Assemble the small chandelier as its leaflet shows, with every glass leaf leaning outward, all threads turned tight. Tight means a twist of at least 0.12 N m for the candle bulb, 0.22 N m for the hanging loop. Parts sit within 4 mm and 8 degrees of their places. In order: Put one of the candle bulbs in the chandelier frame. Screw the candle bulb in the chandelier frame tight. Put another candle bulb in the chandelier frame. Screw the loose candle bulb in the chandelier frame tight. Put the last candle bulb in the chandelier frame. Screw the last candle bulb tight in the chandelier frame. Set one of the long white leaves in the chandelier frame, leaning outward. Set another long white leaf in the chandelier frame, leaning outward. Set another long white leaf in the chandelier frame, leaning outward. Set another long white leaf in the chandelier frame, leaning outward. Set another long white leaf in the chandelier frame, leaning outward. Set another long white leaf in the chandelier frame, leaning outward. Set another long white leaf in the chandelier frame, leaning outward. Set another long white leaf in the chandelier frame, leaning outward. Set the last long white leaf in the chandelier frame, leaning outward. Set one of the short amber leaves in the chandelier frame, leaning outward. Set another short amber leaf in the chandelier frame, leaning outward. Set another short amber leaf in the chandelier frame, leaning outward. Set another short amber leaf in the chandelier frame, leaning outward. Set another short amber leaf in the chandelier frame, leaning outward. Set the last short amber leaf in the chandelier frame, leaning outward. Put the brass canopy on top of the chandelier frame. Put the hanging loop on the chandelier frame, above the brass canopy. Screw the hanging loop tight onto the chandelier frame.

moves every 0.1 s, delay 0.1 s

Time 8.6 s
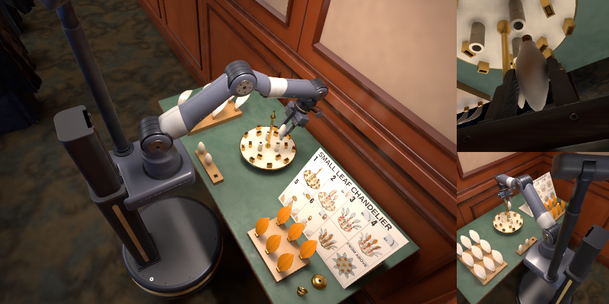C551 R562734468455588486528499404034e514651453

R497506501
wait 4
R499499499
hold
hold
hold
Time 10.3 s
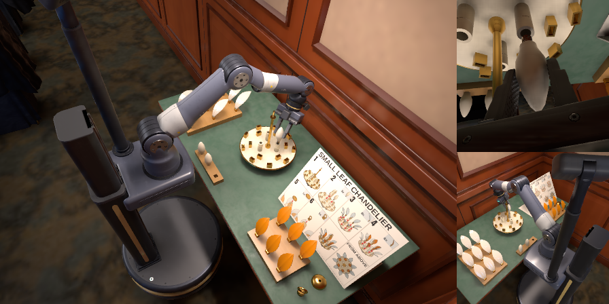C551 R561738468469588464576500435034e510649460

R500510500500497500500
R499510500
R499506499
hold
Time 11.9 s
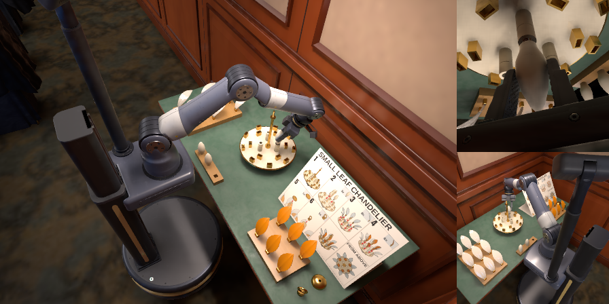C551 R561741470459588523452501412034e514647443

R500502501500543500500
R500502500499542501500
R500502500499542501500
R500502500499542501500
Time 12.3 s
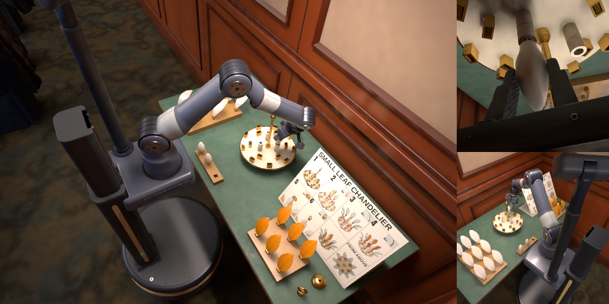C551 R562741470481588544410501457034e507638437

R500502500499542501500
R500502500500542501500
R500502499500541501500
R500502499499535501500
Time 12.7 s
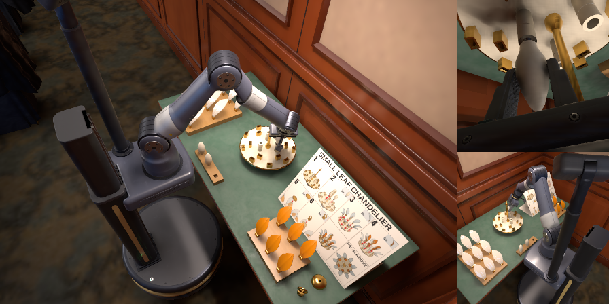C551 R562741470510587548402502518034e499629436

R499502499499527502510
R499501499500515501508
R500497499500505500500
hold
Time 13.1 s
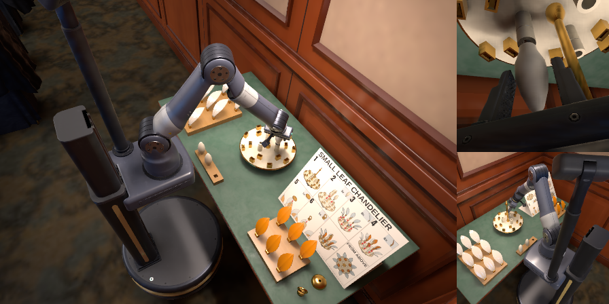C551 R562741470521588543409501542042e496626437

R499499500500499501500
R499500500500491501500
R499500500500481500500
R499499500500470500500
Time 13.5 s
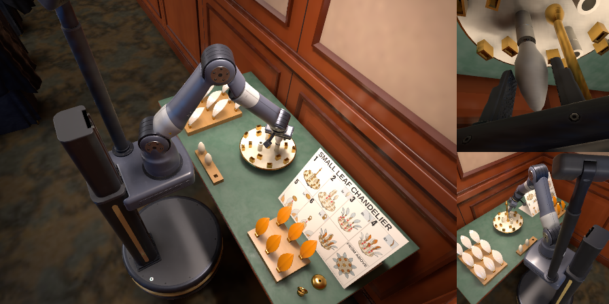C551 R562741470514588546404500529042e498628436

R498499500500461500500
R498500499500455500500
R497500499500452500500
R497500499500451500500
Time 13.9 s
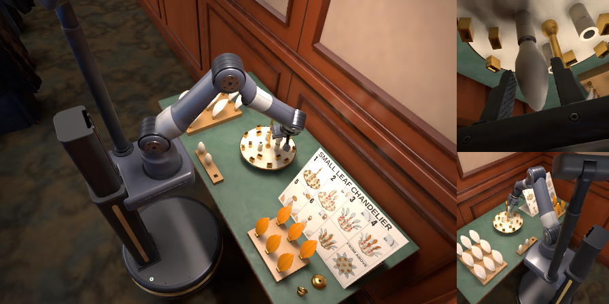C551 R562741470484588544407501464042e506636437

R498500499500450500500
R498500499500451501500
R498500498500451501500
R498499498500450500500
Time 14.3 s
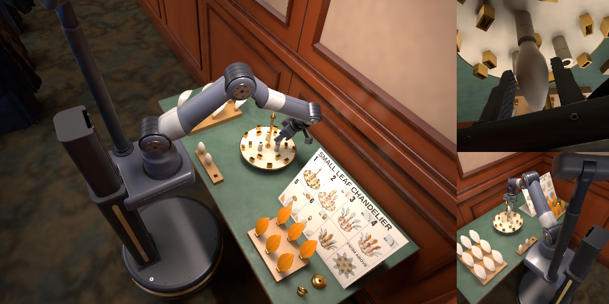C551 R561741469458588521456500410042e514648443

R498499498500450500500
R498500498500450500500
R499500498500451500500
R500499498500453500500
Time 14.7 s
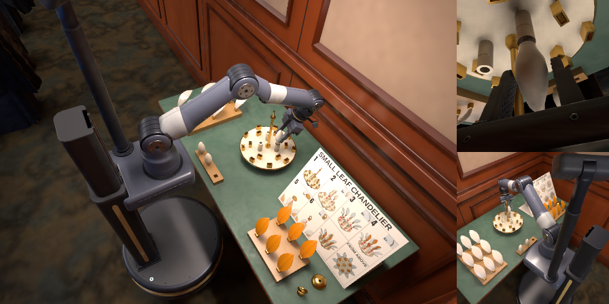C551 R561742469455588486530500405042e515653453

R500499498500456500500
R500499498500466500500
R500499499500476500478
R500499499500487500500
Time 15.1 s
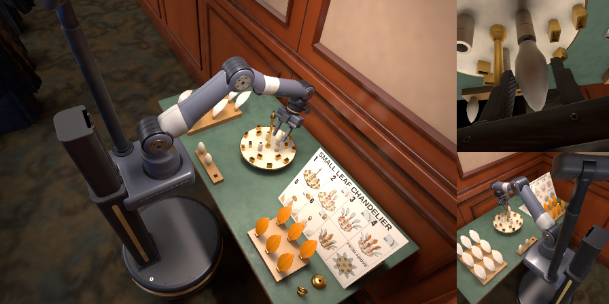C551 R561741468468588465574500433041e511651460

hold
hold
R499500499500502500500
R499500500500510500500
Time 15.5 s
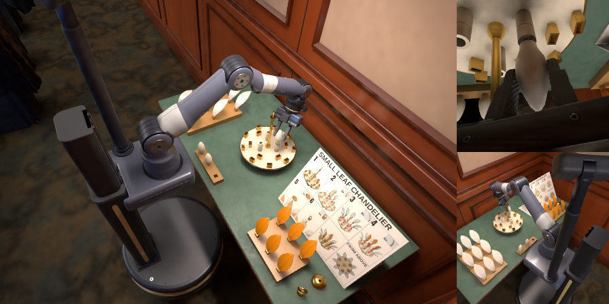C551 R561741468469588464576500435034e511650460

R499500500500520499500
R499500500500532499500
R499500501500541500500
R499500501500547500500
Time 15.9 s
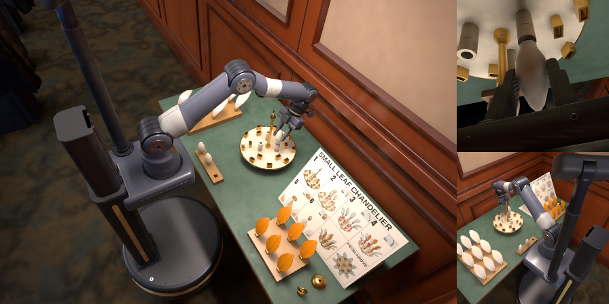C551 R561741469456588482540501408034e514653455

R499500501499548500500
R499500501499548500500
R499500501500549500500
R500500501500549500500
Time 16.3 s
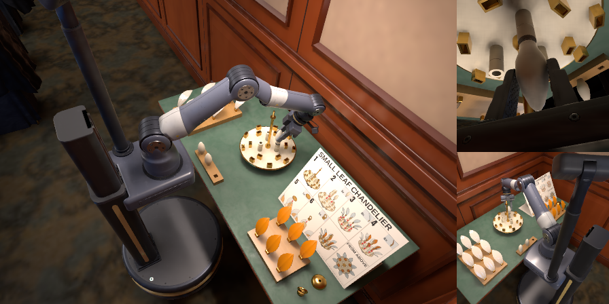C551 R561741469455588516469501405034e515650445

R500500501499548500500
R500500501499548500500
R500500500499549500500
R500500500499548500500
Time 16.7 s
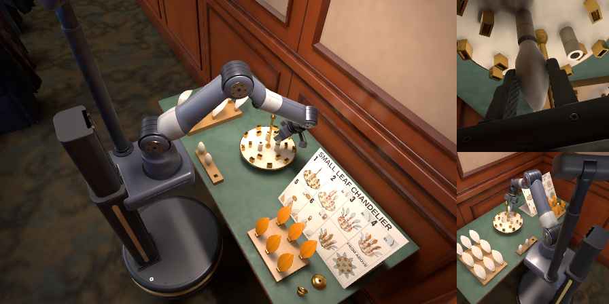C551 R561741470478588542413501451034e508639437

R500500500499547501500
R500500499500546501500
R500500499500544501500
R500500499499536501500
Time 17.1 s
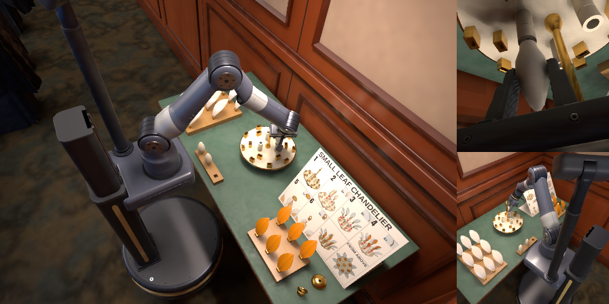C551 R562742470510587548402501519034e499629436

R499500499499526501510
R499500499500514501509
R499499499
hold
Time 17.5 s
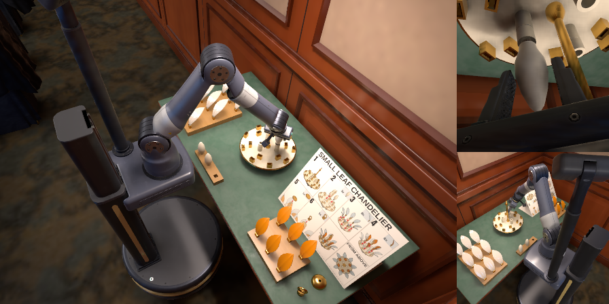C551 R562742470521587544410500543043e496626437

hold
hold
R499500500499491500500
R499500500499481500500
R499499500500470500500
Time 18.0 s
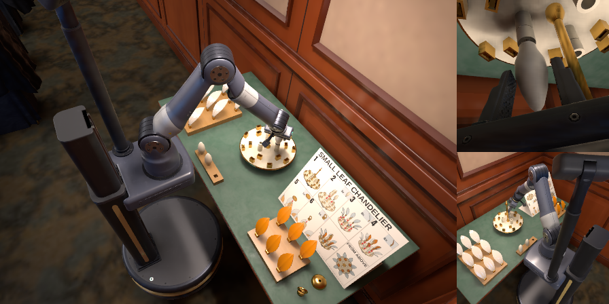C551 R562742470517588545406501534043e498628436

R498499500501460500500
R498500500500454500500
R497500499500451500500
R497500499500451500500
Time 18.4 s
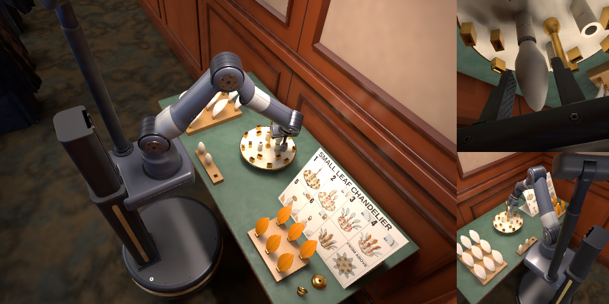C551 R562742470488588546404501473043e506636437

R498500499500450501500
R498500499500450501500
R498499498500451500500
R497499498500450500500
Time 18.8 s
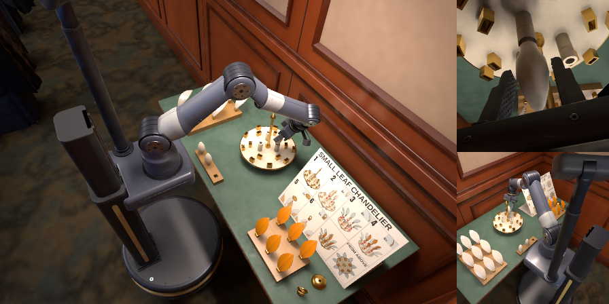C551 R561742469460588525449500414043e514648443

R498500498500450500500
R499500498500450500500
R499499498500451500500
R499499498500453500500
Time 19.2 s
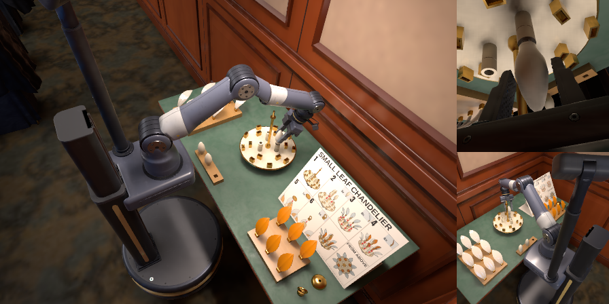C551 R561742469454588490521500402043e515654454

R500499498500457500500
R501499498500466500500
R500499499500476500478
R500499499500487500500
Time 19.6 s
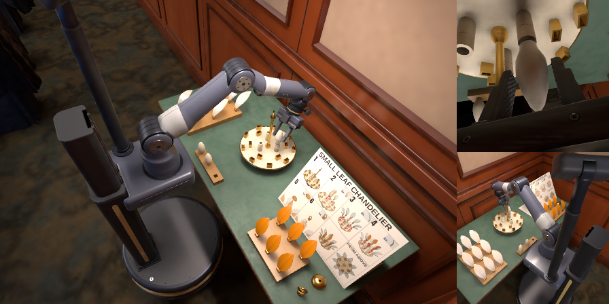C551 R561742468467588466572500430043e511651460

hold
hold
R499500499500502499500
R499500500500510499500
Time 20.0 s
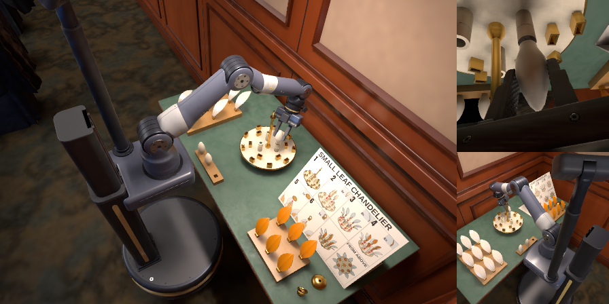C551 R561742468469588464576500435034e511650460

R499500500500521500500
R498500500500533500500
R498500500500541499500
R498500501500546500500
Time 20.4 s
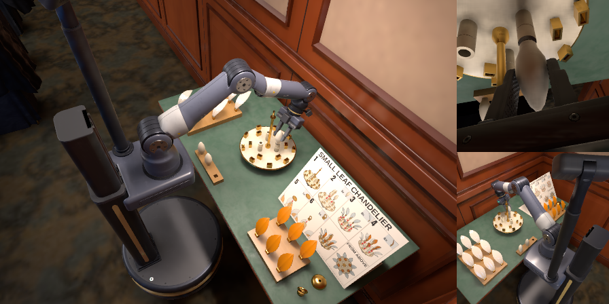C551 R561742469458588478547501412034e514653455

R499500501499548500500
R499500501499548500500
R499500501500548500500
R500500501500549500500
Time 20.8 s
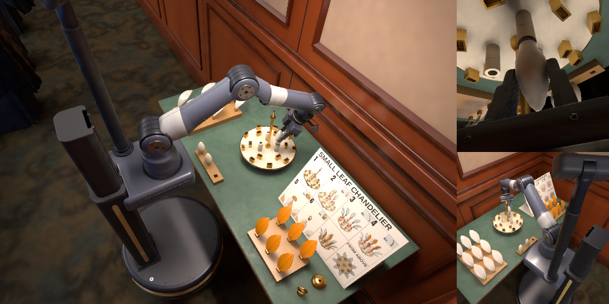C551 R561742469454588511478501402034e515650445

R500500501499549500500
R500500501499548500500
R500500500500549500500
R500500500500549501500
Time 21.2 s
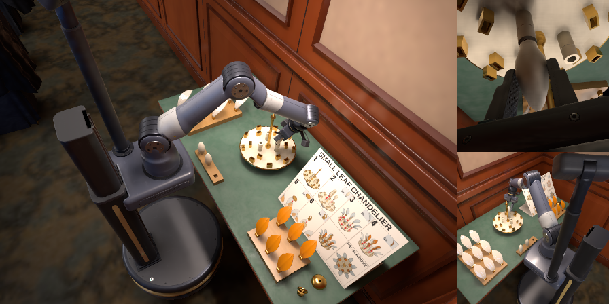C551 R561742470474588540418501443034e508639437

R500500500499547501500
R500500499499546501500
R500500499499544501500
R500500499500535501500
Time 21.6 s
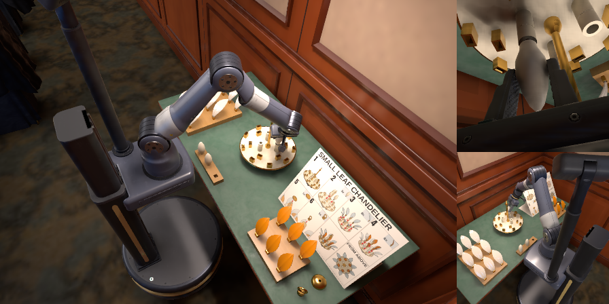C551 R562742470507587548401502511034e499629436

R499500499500526501510
R499500499500514502508
R499499499500504501500
hold
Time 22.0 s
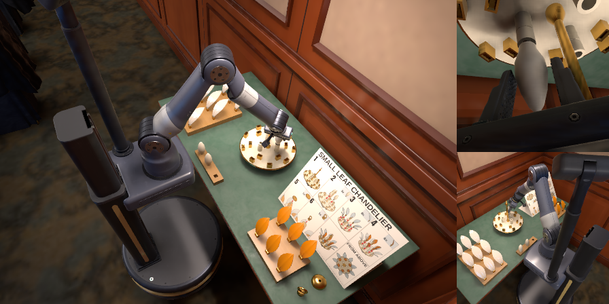C551 R562742470521588544410500543042e496627437

R499499500500498500500
R499500500500491500500
R499500500500481500500
R499499500500470500500
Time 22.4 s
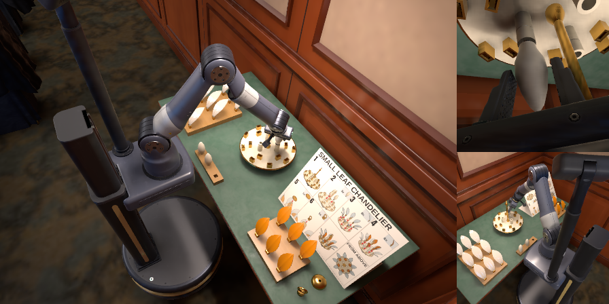C551 R562742470516588545406500534042e498628436

R498500500500461500500
R498500500500455500500
R497500499500451500500
R497499499500450500500
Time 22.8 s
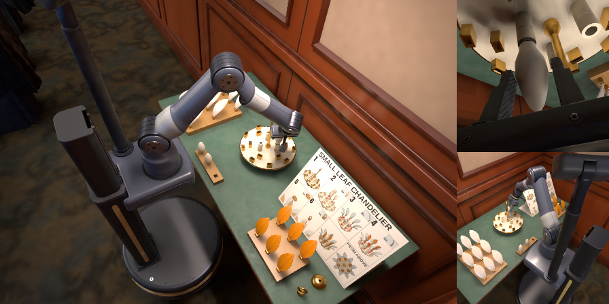C551 R562742470488588546404501473042e507637437

R498499499500451500500
R498500499500450500500
R498500498500450500500
R498500498500451500500
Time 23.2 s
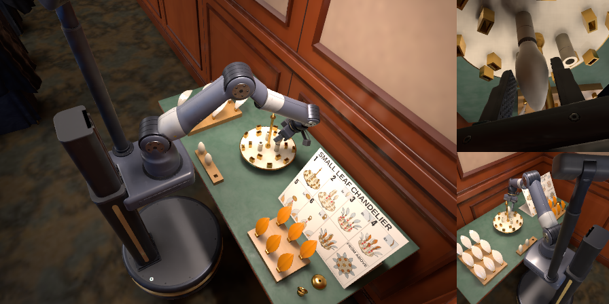C551 R561742469460588525449501414042e514648443

R498500498499451500500
R498499498499451500500
R499499498500450500500
R500499498500453500500
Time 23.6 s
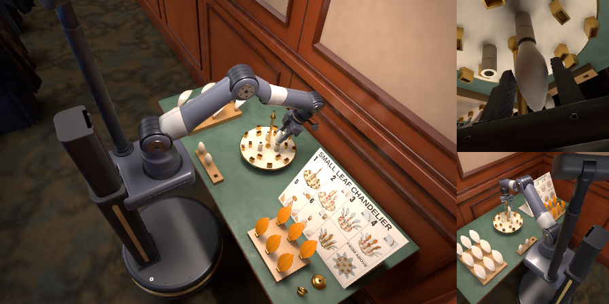C551 R561742469454588490521500402042e515653454

R500499498500457500500
R500499499500466500500
R500499499500476500478
R500500499500487500500
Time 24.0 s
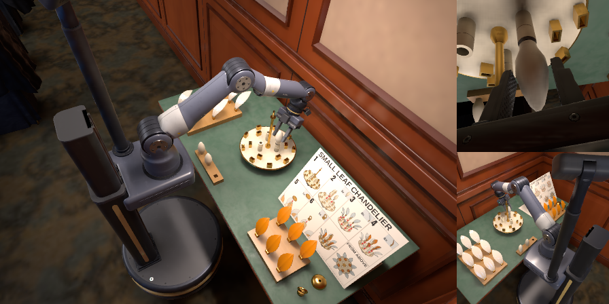C551 R561742468467588466572500430042e511651460

hold
hold
hold
hold
R499500500500510500500
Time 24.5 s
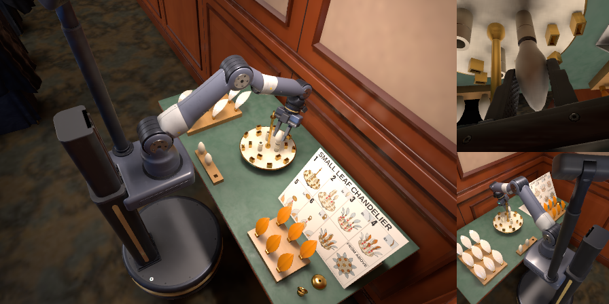C551 R561742468469588464576500435034e511651460

R499500500500521500500
R499500500500533500500
R499500501500542499500
R499500501500546499500
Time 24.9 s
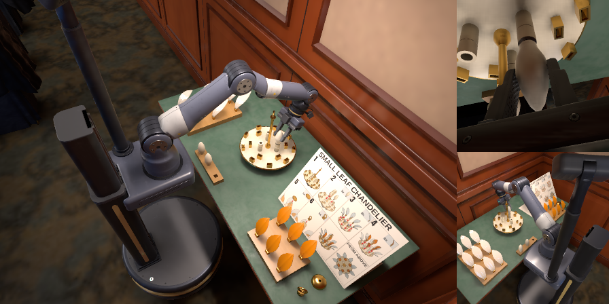C551 R561742469457588481540500408034e515654455

R499500501500548500500
R499500501500549500500
R499500501499549500500
R500500501499549500500
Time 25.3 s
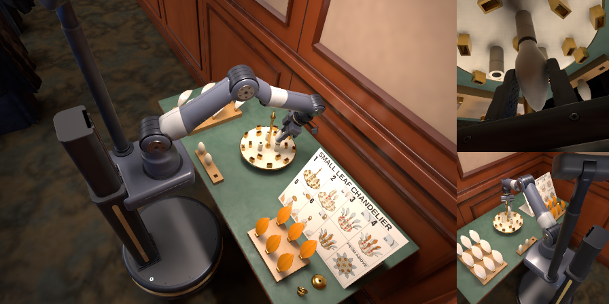C551 R561742469455588515469501405034e515650445

R500500501500549500500
R500500500499548500500
R500500500499548500500
R500500500499548501500
